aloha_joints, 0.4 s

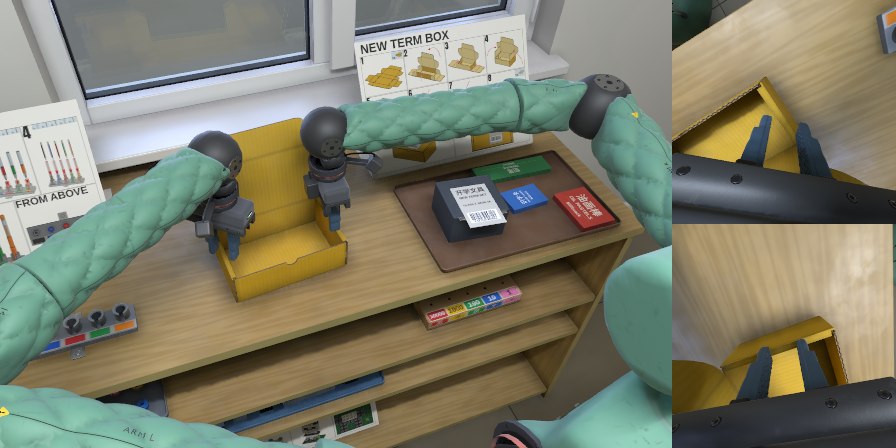R joints 95 13 -90 98 94 -93 -2, 696 157 82, 0 -5 -100, -100 5 -1, 30. L joints 118 64 -115 117 98 -87 10, 672 373 97, 0 6 -100, 64 76 4, 30. Torso joints 450. Base. Camera -72 435 901, 65 -25 -72, -34 -94 1
[2.056, 1.117, -2.013, 2.037, 1.715, -1.521, 0.170, 0.28, 1.659, 0.229, -1.567, 1.706, 1.643, -1.630, -0.038, 0.28, 0.450, 0.000, 0.000, 0.000]

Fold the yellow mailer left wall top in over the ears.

[2.033, 1.115, -2.007, 2.028, 1.705, -1.510, -0.474, 0.28, 1.655, 0.230, -1.572, 1.708, 1.638, -1.626, -0.036, 0.28, 0.448, 0.000, 0.000, 0.000]
